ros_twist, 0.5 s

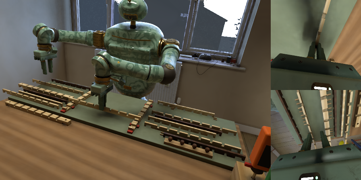R 480 -359 903, 0 0 -100, 100 0 0, 30. L 578 51 835, 0 0 -100, 100 0 0, 7. Base. Camera 1196 416 1231, -87 -30 -39, -36 93 8

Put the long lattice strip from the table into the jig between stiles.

right_twist: {linear: {x: 0.000, y: 0.000, z: 0.000}, angular: {x: 0.00, y: 0.00, z: 0.00}}
right_gripper: {position: 0.030}
left_twist: {linear: {x: -0.001, y: -0.001, z: -0.018}, angular: {x: 0.00, y: 0.00, z: 0.00}}
left_gripper: {position: 0.000}
cmd_vel: {linear: {x: 0.000, y: 0.000}, angular: {z: 0.000}}
